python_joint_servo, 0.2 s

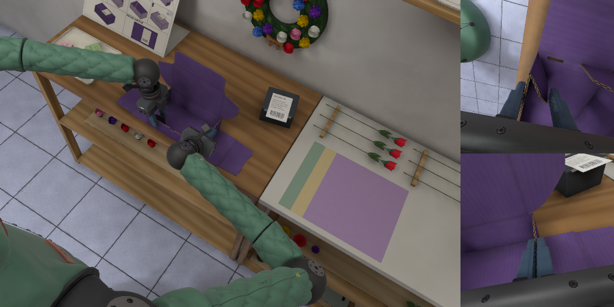R joints 47 33 -78 111 -10 -79 84, 778 -43 858, 89 -5 -46, -6 -100 -1, 2. L joints 69 44 -87 105 78 -75 148, 726 140 861, -3 -18 -98, 100 -4 -2, 38. Torso joints 744. Base. Camera 83 -366 1987, 49 17 -85, 47 -88 10
right.servo_j([0.816, 0.577, -1.357, 1.945, -0.173, -1.376, 1.468])
right.gripper.move(0.002)
left.servo_j([1.198, 0.772, -1.512, 1.837, 1.362, -1.303, 2.585])
left.gripper.move(0.038)
torso.move(0.744)
base.move(0.000, 0.000, 0.000)

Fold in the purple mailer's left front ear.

right.servo_j([0.818, 0.581, -1.365, 1.948, -0.183, -1.368, 1.461])
right.gripper.move(0.000)
left.servo_j([1.233, 0.786, -1.493, 1.851, 1.400, -1.336, 2.580])
left.gripper.move(0.037)
